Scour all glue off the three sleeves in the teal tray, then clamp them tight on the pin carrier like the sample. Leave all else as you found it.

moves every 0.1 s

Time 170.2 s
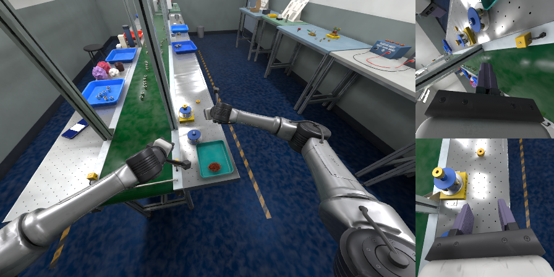C550 R503619401475561575595500532050e589592332 L459609336509562578452571449000e401574238 E462550

R530500503500504500500 B500500522
R531500502500504500500e522491494 B500500523
R532500502500505500500 B500500523
R533500501500505500500 L500500500 B500500523
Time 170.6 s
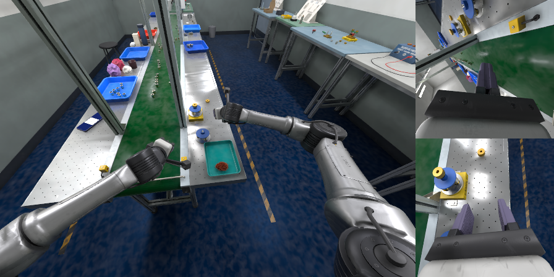C550 R516619402480561577597500526050e598589329 L459609336509562578452571449000e401574238 E462550

R534501500499505500500 B500500524
R534500500500505500500 B500500525
R534500499500505500500 B500500525
R535500499500505500500 B500500525
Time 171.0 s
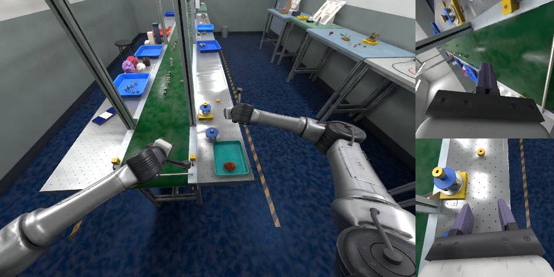C550 R530619402485561578598500518050e608586325 L459609336509562578452571449000e401574238 E462550

R536500498500505500500 B500500525
R536500497500505500500 B500500526
R536500496500505500500 B500500526
R536500496500505500500 B500500526
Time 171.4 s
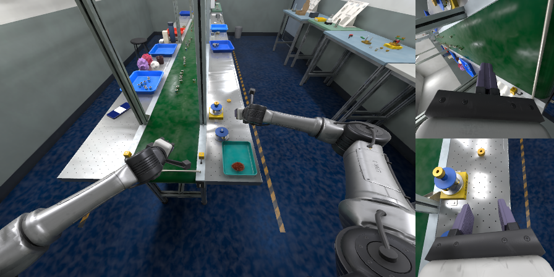C550 R545619400491561579599501511050e618581320 L459609336509562578452571449000e401574238 E462550

R536500496500505500500 B500500526
R536500495500505500500 B500500526
R535500494500505500500 B500500526
R535500493499505499500 B500500525
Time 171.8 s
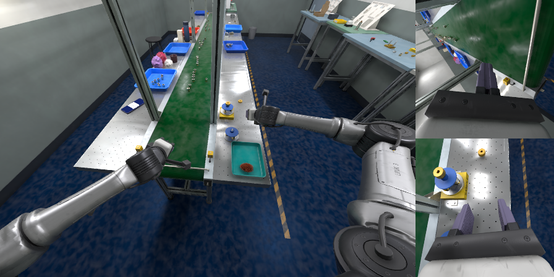C550 R560619398496561579600501504050e626575314 L459609336509562578452571449000e401574238 E462550

R535500493499506500500 B500500525
R534500492500505500500 B500500525
R534500491500505500500 B500500526
R534500491500505500500 B500500525
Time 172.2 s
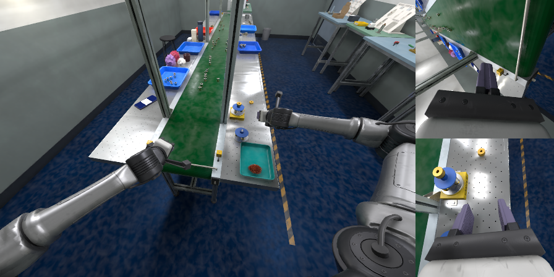C550 R575619395503561579600500496050e633568307 L459609336509562578452571449000e401574238 E462550

R532500491500505500500 B500500524
R532500490500505500500 B500500523
R531500490500505500500 B500500523
R530500490500504500500e510487484 B500500523
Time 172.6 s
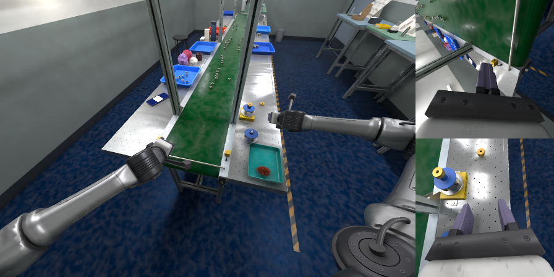C550 R588619391508561579599501489050e638561300 L459609336509562578452571449000e401574238 E462550

R528500489500504500500e509489485 B500500522
R527500489500504500500e509488484 B500500521
R527499489500504500500 B500500521
R526501489499504500500 B500500520
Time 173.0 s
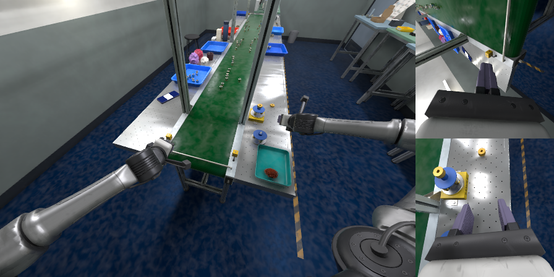C550 R600619386513561578599501483050e641555293 L459609336509562578452571449000e401574238 E462550

R524499490500504500500 B500500519
R522500490500504500500 B500500518
R522500490500504500500 B500500517
R520500490500503500500 B500500516
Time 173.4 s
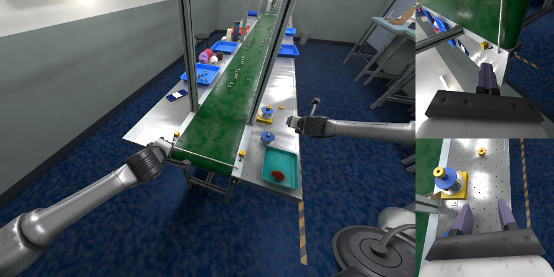C550 R609619382517561577597501478050e644551288 L459608336509562578452571449000e401574238 E462550

R519500491500503500500 B500500515
R517500491500503500500 B500500515
R517500492500503500500 B500500513
R515500492500502500500 B500500512
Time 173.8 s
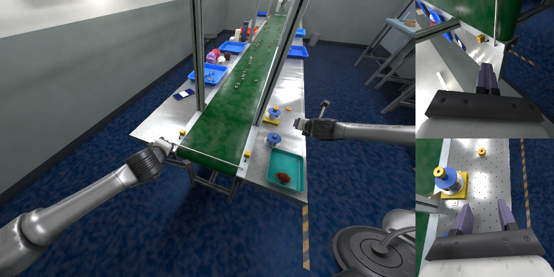C550 R617619378520561577596501474050e645548284 L459608336509562578452571449000e401574238 E462550

R514500493500502500500 B500500511
R512500493500502500500 B500500510
R510500494 B500500509
R509500495500502499500 B500500508
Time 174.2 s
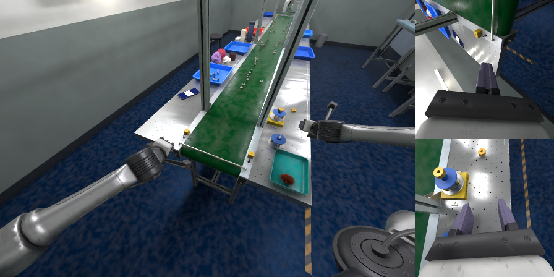C550 R622619375522561576596501471050e646546280 L459608336509562578452571449000e401574238 E462550

R507500496 B500500507
R506500496500501500500 B500500505
R505500497 B500500504
R504500498
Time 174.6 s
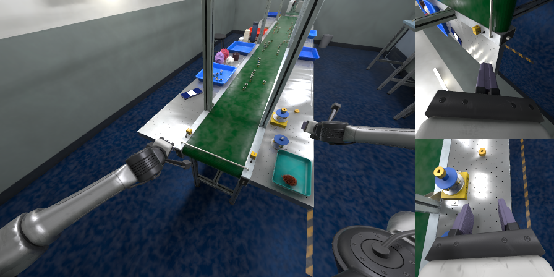C550 R625619373524561576595500470050e647545279 L459608336509562578452571449000e401574238 E462550

hold
hold
R500500500
hold
hold
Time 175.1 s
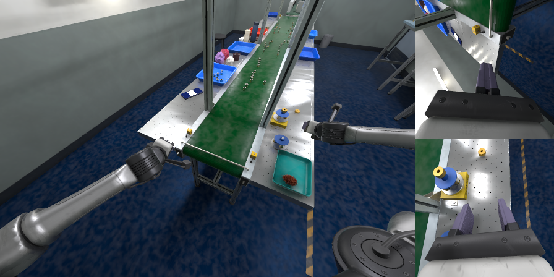C550 R625619373524561576595500470050e647545279 L459608336509562578452571449000e401574238 E462550

R503500508
R506501518
R509502529
R512502537
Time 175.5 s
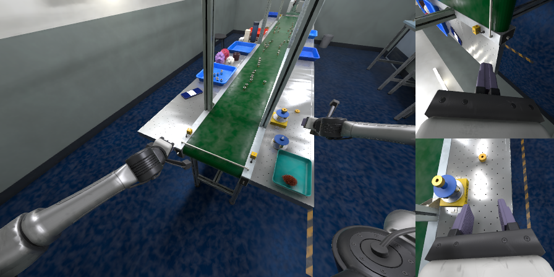C550 R628619382524561576595500470050e646547282 L459608336509562578452571449000e401574238 E462550

R515502544
R516502548500501500500
R516502549
R516503549
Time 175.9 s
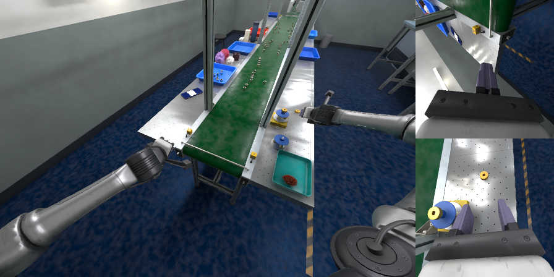C550 R635620402524561575595500469050e641555294 L459608336509562578452571449000e401574238 E462550

R516506549
R516510548
R514514544
R512517537
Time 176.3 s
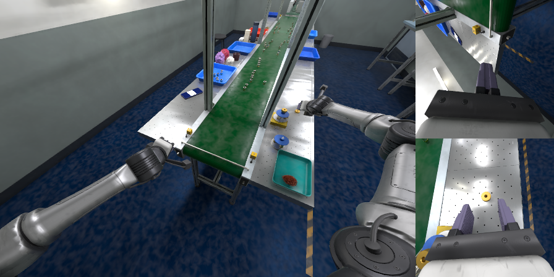C550 R641625421524561575595501469050e633569307 L459608336509562578452571449000e401574238 E462550

R509517527
R506513518500500499500
R503507509
hold
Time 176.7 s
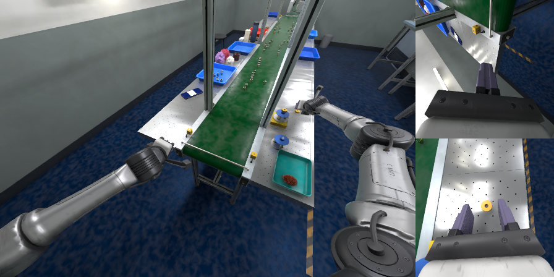C550 R644630427525561575595500469050e625579314 L459608336509562578452571449000e401574238 E462550

R501500501
hold
hold
R501508507500500501492
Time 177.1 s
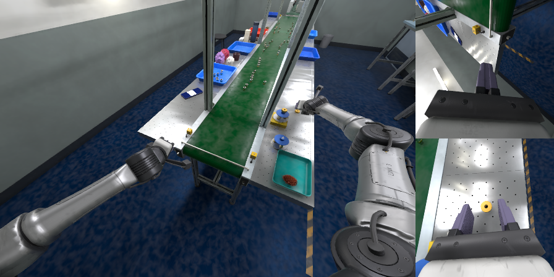C550 R644630428525561575595500469050e624579314 L459608336509562578452571449000e401574238 E462550

R503515514
R502518514
R501516510
R502514506
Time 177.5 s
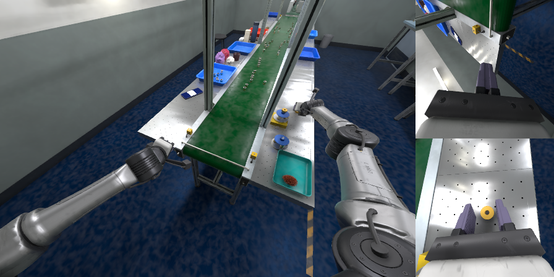C550 R645637433524562575595501469042e614587321 L459608336509562578452571449000e401574238 E462550

R502511503
R501507501
hold
R500500501
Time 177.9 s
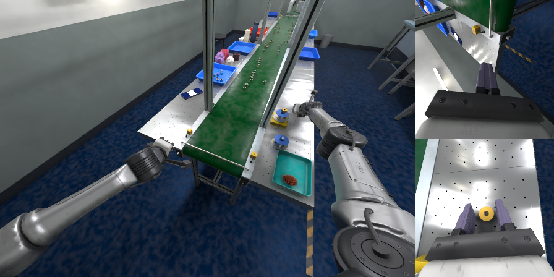C550 R645639433524561575595501469042e610590323 L459608336509562578452571449000e401574238 E462550

R501499501499501500460
R500500500499500500460
R500500500500500500460
hold
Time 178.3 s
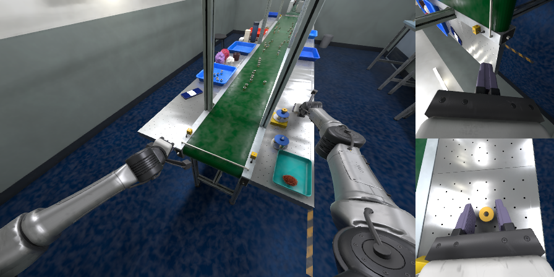C550 R645639433524562575595500469037e609590324 L459608336509562578452571449000e401574238 E462550

hold
R500500500500500500468
hold
hold
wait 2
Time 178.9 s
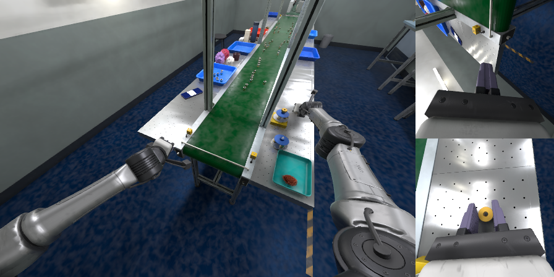C550 R645639433524562575595500469029e608590324 L459608336509562578452571449000e401574238 E462550

R499489497
R497478492
R496473482
R493474475
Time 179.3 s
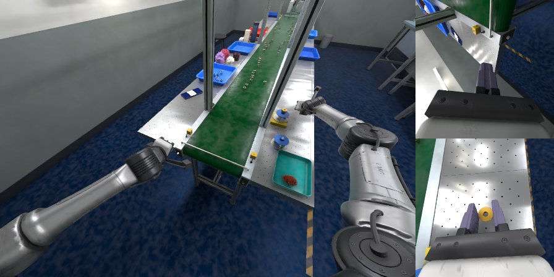C550 R643631429525562575595500468029e620583317 L459608336509562578452571449000e401574238 E462550

R490477466
R485483457
R483487450
R483489446
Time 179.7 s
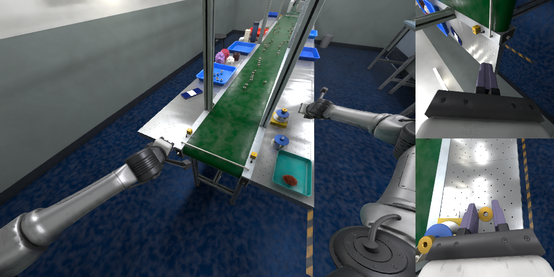C550 R638624410525561575595500468029e635565304 L459608336509562578452571449000e401574238 E462550

R483489446
R483490447
R483489448
R484489450
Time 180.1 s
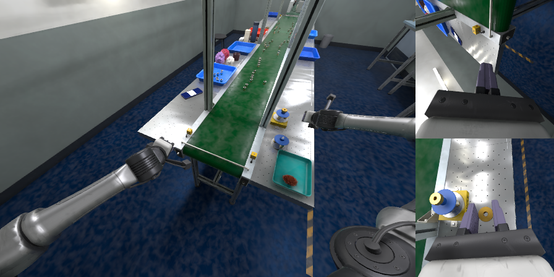C550 R630619388525562575595500469029e642549290 L459608336509562578452571449000e401574238 E462550

R486490455
R489493464
R492495475
R494496484
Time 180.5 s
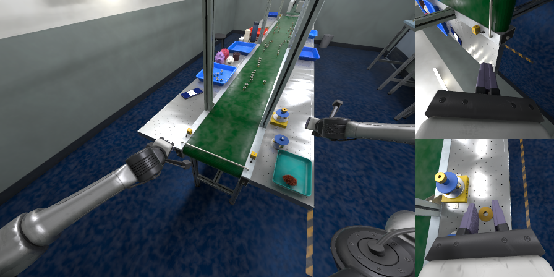C550 R626616375524562575595501469029e645543280 L459609336509562578452571449000e401574238 E462550

R497498491
R499499497
hold
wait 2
R499500500
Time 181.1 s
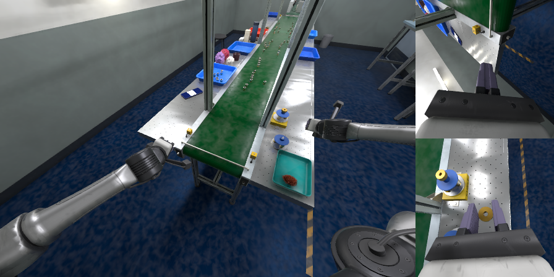C550 R625616373524562575595500469029e646542279 L459608336509562578452571449000e401574238 E462550

R498500500 B500500499
R497500502 B500500498
R496500503500499500500 B500500496
R494500504 B500500495
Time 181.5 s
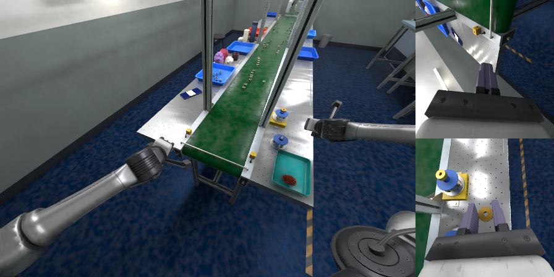C550 R624616374524562575595500469029e645542280 L459608336509562578452571449000e401574238 E462550

R493500504500498500500 B500500494
R491500505 B500500493
R490499506500498500500 B500500492
R489499507500498500500 B500500491
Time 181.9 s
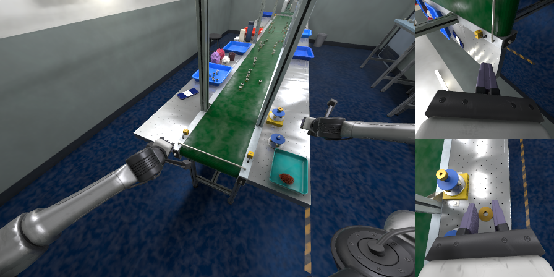C550 R620616376522562575596500472029e645544282 L459608336509562578452571449000e401574238 E462550

R487500507500498500500 B500500490
R485500507500498500500 B500500488
R484500508500497500500 B500500487
R483500509500497500500 B500500486
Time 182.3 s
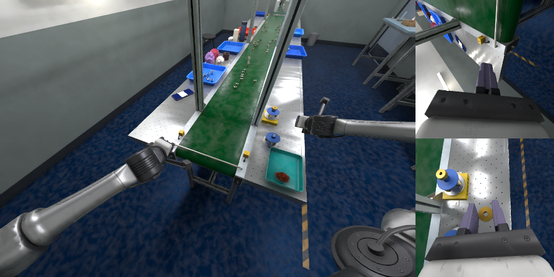C550 R614616379519562576597500475029e644546286 L459609336509562578452571449000e401574237 E462550

R481500510500497500500 B500500485
R480500510500497500500 B500500484
R479500510501497500500 B500500484
R478500510501496500500 B500500483
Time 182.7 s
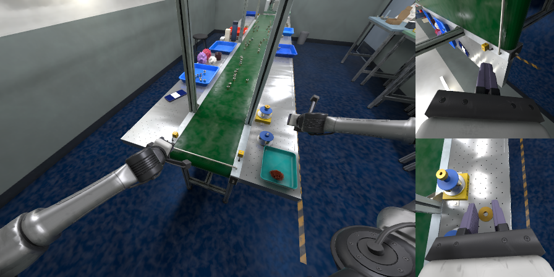C550 R605616384516562577598500480029e642550291 L459608336509562578452571449000e401574237 E462550

R476499511500496500500 B500500481
R474499511500496500500 B500500480
R473499511500496500500 B500500480
R472500511500496500500 B500500479
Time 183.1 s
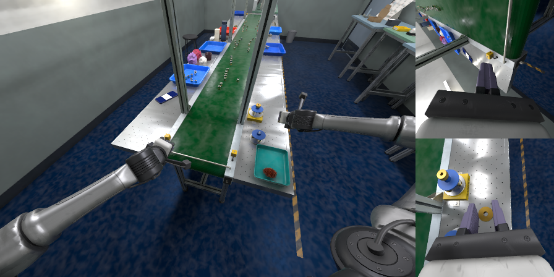C550 R594616388511562578599500486029e639555296 L459609336509562578452571449000e401574237 E462550

R471500511500496500500 B500500478
R471500510500495500500 B500500478
R470500510500495500500 B500500477
R468500510500495500500 B500500476
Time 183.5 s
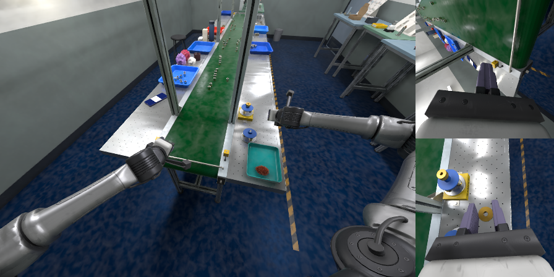C550 R582616393506562578600500492029e635562303 L459609336509562578452571449000e401574237 E462550

R467500510500495500500 B500500476
R467500509500495500500 B500500476
R466500509501495500500 B500500475
R465499508501495500500 B500500475
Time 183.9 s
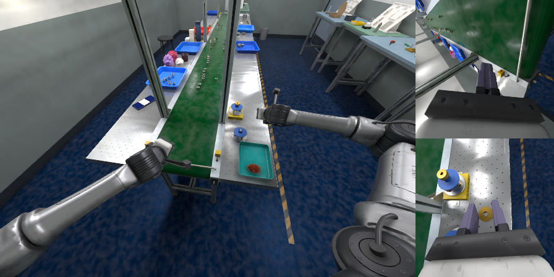C550 R568616397500562579600500500029e630570310 L459609336509562578452571449000e401574237 E462550

R465500508500495500500 B500499474
R465500507500495500500 B500499474
R464500507500495500500 B500500474
R464500505500495500500 B500501475
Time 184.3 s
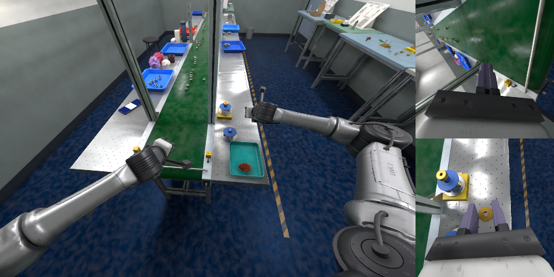C550 R553616400495562578600500507029e622578317 L459608336509562578452571449000e401574237 E462550

R463500504500495501500 B500500474
R464499504500495501500 B500500474
R465499505500494500500 B500500474
R465500503500494500500 B500500474
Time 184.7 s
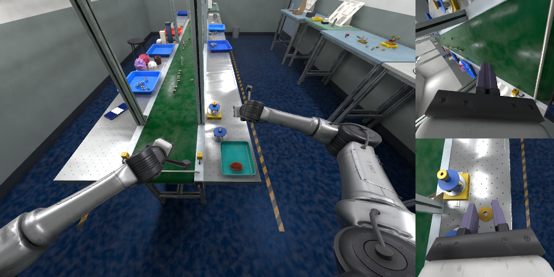C550 R537616401488562577599501515029e612585323 L459608336509562578452571449000e401574237 E462550

R464500502501495500500 B500500474
R464500501501495500500 B500500475
R464500500500495500500 B500500476
R465500500500495500500e475506511 B500500476
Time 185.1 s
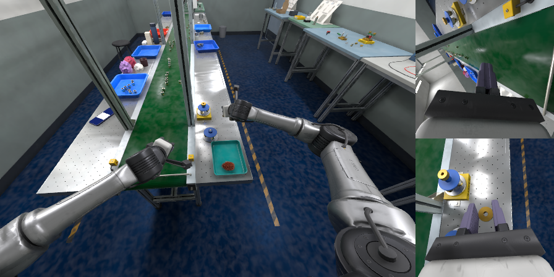C550 R522616402482562577598501522029e602590327 L459609336509562578452571449000e401574237 E462550

R466500500500495500500 B500500476
R467499499500495500500 B500500476
R468500498500496500500 B500500477
R469500498500496500500 B500500477
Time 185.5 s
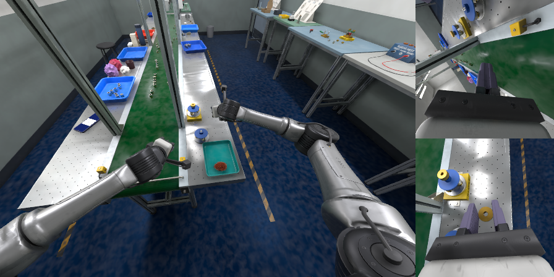C550 R509616401478562575596500528029e592593331 L459608336509562578452571449000e401574237 E462550

R469500498500495500500 B500500478
R471499497500496500500 B500500479
R471500496500496500500 B500499479
R473500496500496500500 B500499480
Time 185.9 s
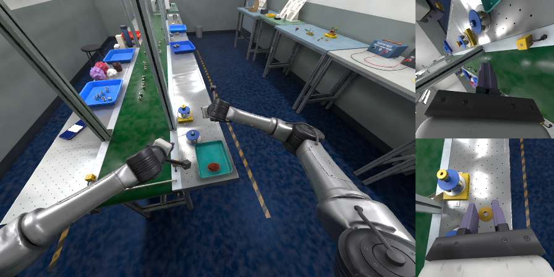C550 R496616400473562574594500534029e583595333 L459608336509562578452571449000e401574237 E462550

R474500497500496500500 B499500481
R475499496500496500500 B500501482
R476500495500497500500 B500500483
R477500496500497500500 B500500484
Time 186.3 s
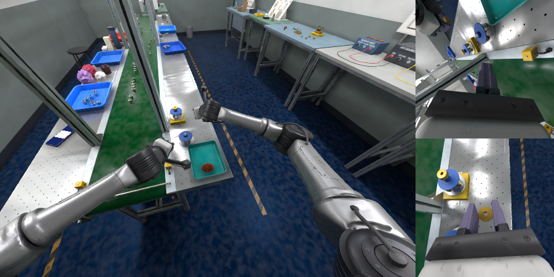C550 R486616399469562572592500539029e575596334 L459608336509562578452571449000e401574237 E462550

R480500497500497500500 B500500485
R482500496500497500500 B500500486
R482500496500497501500 B500500487
R483500496 B500500488
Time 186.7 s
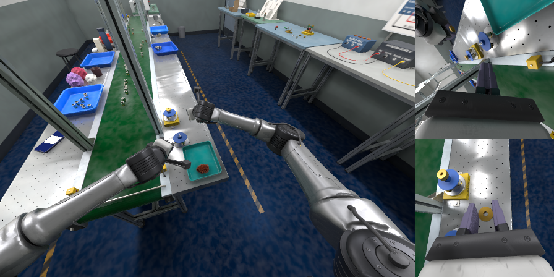C550 R478616397466562571590501543029e569597335 L459608336509562578452571449000e401574237 E462550

R485500496500498500500e489497502 B500500489
R487499497500498499500 B500500490
R489499498500498500500 B500500491
R490500497500498500500 B500500493
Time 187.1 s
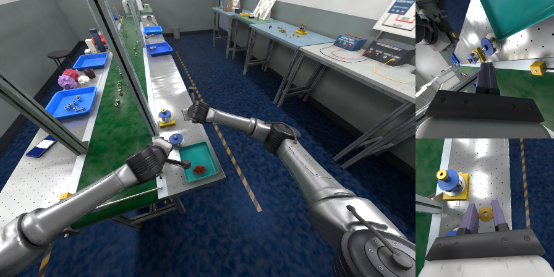C550 R473616396464562570589501545029e565596335 L459608336509562578452571449000e401574238 E462550

R492500497 B500500494
R493500498500499500500 B500500495
R495500499 B500500496
R497500499
